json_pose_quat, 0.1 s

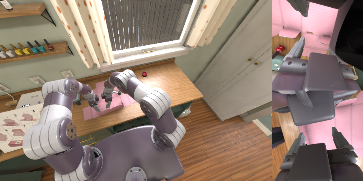R 465 99 83, -3 34 -94, 100 8 0, 86. L 467 184 75, 0 0 -100, -100 -10 0, 78. Base. Camera 11 -22 813, 55 -18 -81, -31 -95 0
{"right": {"position": [0.465, 0.099, 0.083], "rotation": [0.128, -0.669, -0.723, -0.116], "gripper": 0.086}, "left": {"position": [0.467, 0.184, 0.075], "rotation": [0.002, 0.741, -0.671, 0.000], "gripper": 0.078}, "base": [0.000, 0.000, 0.000]}

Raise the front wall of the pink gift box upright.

{"right": {"position": [0.447, 0.098, 0.090], "rotation": [0.129, -0.668, -0.724, -0.113]}, "left": {"position": [0.468, 0.184, 0.071], "rotation": [-0.002, 0.741, -0.672, 0.003]}}
